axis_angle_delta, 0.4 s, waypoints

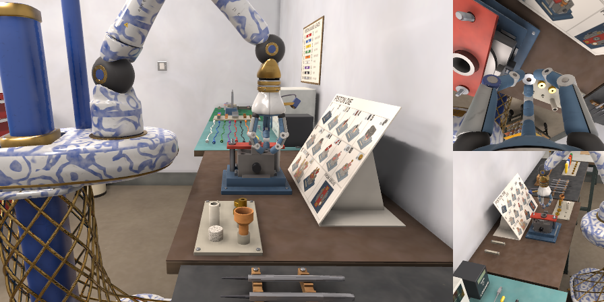R 452 -165 138, -1 1 -100, -28 -96 0, 19, tips 0 -16 147, 15 9 146, -16 10 146. Base. Camera 156 -967 337, 22 95 -24, 97 -23 -1

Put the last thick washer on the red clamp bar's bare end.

position: 5.5 7.5 3.2; rotation: 0.00 -0.02 1.00 10.9; gripper: 0.4; thumb: 0.0 0.5 -0.2; index: -0.5 -0.4 -0.3; middle: 0.5 -0.3 -0.2
base: 0.0 0.0 0.0
